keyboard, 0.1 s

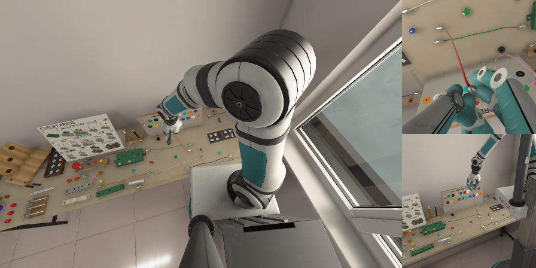R -160 663 384, -12 98 16, -58 -20 79, 26, tips 0 28 100, 15 -5 147, 11 14 147, -11 14 147, -15 -5 147. Base. Camera 997, 0 88 48, 100 0 0

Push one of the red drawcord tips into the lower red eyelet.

> d1 r20 w8 e4 x16
